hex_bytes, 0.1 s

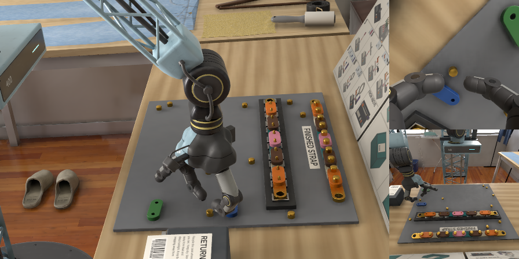R -32 714 1038, -5 100 6, -63 -7 78, 25, tips 0 -25 158, 30 124 157, 0 23 160, -30 124 157. Camera 1512, -4 47 88, 100 9 0

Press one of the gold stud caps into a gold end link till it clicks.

7FF7FA856800800800D8580080080080080E7FE80080080080080F7FD
